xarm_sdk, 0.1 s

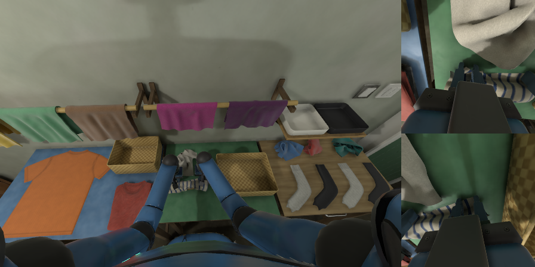R 474 -40 796, 0 0 -100, 0 -100 0, 27. L 467 122 796, 0 0 -100, 0 -100 0, 21. Base. Head -3 52. Camera 106 -4 1684, 62 -3 -78, -5 -100 0
right.set_servo_cartesian([474.3, -39.5, 796.0, -179.9, -0.2, 0.1])
right.set_gripper_position(244)
left.set_servo_cartesian([467.2, 122.4, 795.8, -179.9, -0.3, -0.2])
left.set_gripper_position(189)
base.move(0.0, 0.0, 0.0)
head.move(-3.0, 51.6)

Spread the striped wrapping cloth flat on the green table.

right.set_servo_cartesian([474.5, -39.5, 794.7, -179.9, -0.2, 0.1])
left.set_servo_cartesian([467.3, 122.4, 793.5, -179.9, -0.3, -0.2])
base.move(-0.1, 0.0, 0.0)
